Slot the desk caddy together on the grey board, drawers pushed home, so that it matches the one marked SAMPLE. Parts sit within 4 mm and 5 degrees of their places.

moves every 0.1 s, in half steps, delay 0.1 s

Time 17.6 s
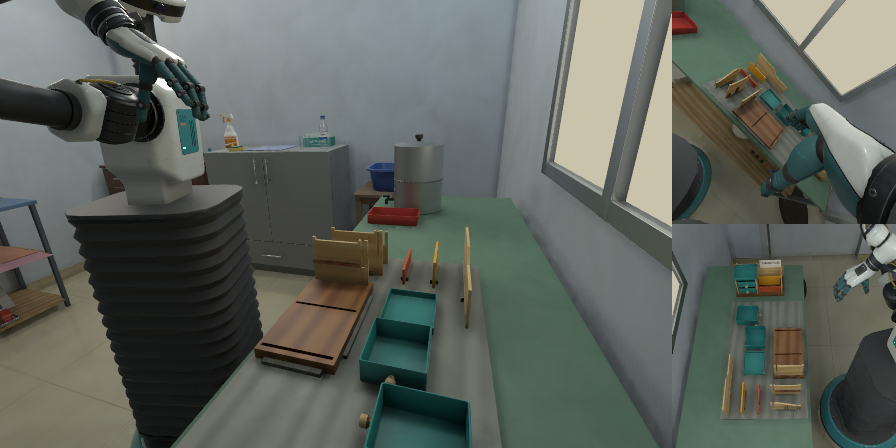C519 R424496402498600501600502492096t515488623i521606624m504606625r487607622l472604602e370481339

R495500520509496511500
R496500521509496514500
R492502523510496515500
R491502527515494517500
R491500527516494518500
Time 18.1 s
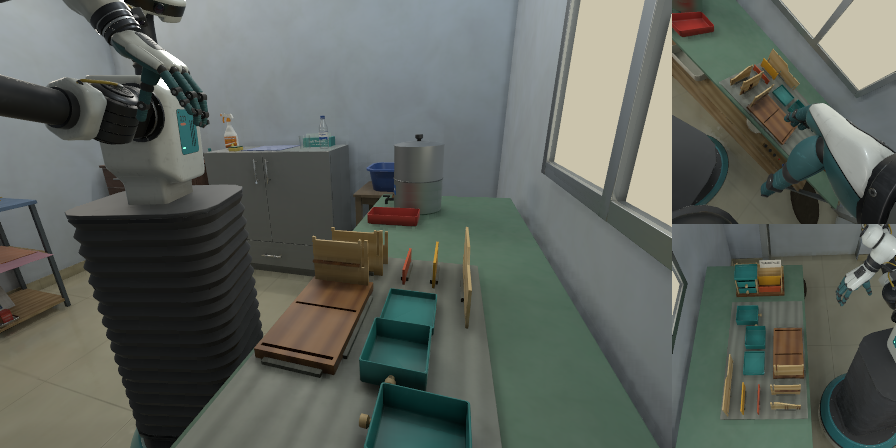C519 R421498406488599508599513496096t515488623i521606624m504606625r487607622l472604602e369479339

R492498528518494522500
R489496531519494524500
R487494534520494525500
R488492536522496526500
R490490534523498528500
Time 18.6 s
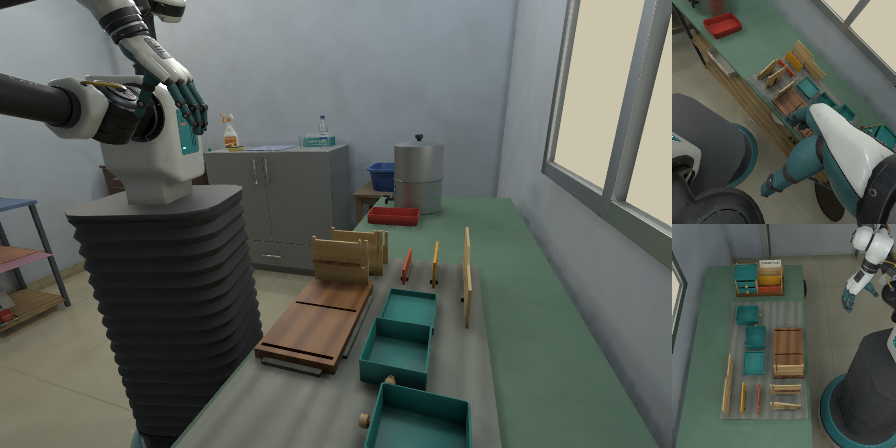C519 R417498413469592522595531505096t515488623i521606624m504606625r487607622l472604602e371478339

R491486536526498528500
R492482537529498530500
R495478537529500533500
R498474537531502535500
R504470537533504535500
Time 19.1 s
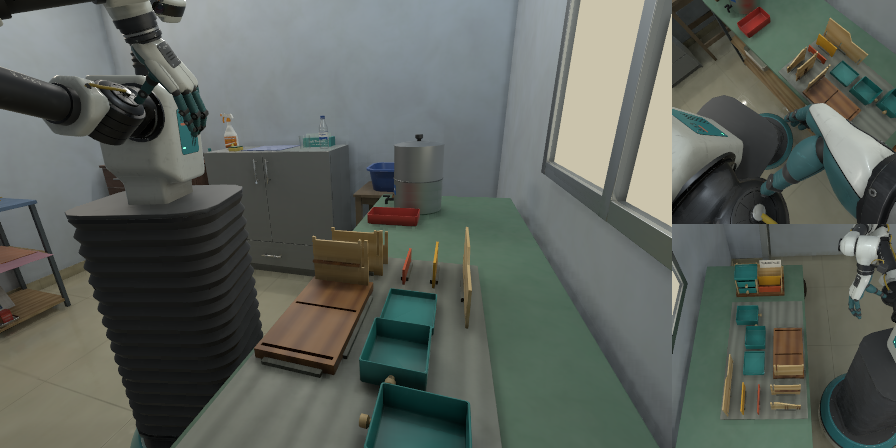C519 R414495421447575540584551516096t515488623i521606624m504606625r487607622l472604602e373475340

R509466534535506536500
R515464531535508539500
R522462529535510542500
R528460526534512546500
R534460522534514549500
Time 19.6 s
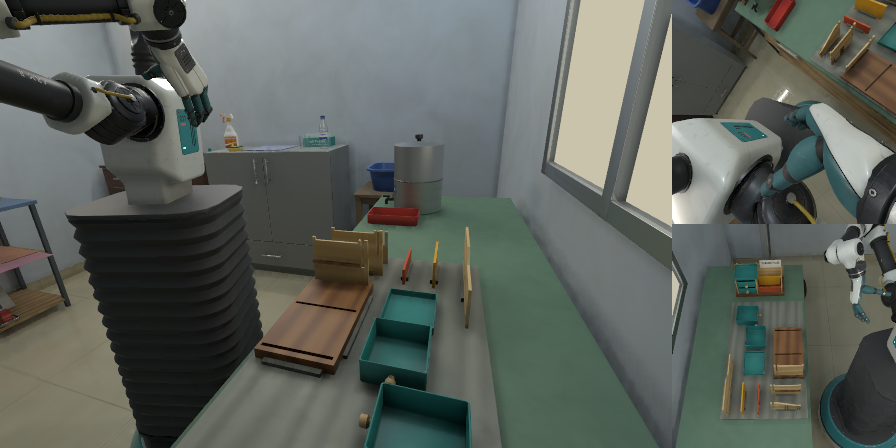C519 R415486429431540561566569530096t515488623i521606624m504606625r487607622l472604602e377472340

R540460516534516552500
R547462512535518556500
R552464506534516560500
R559468499534516566500
R566472491534516568500
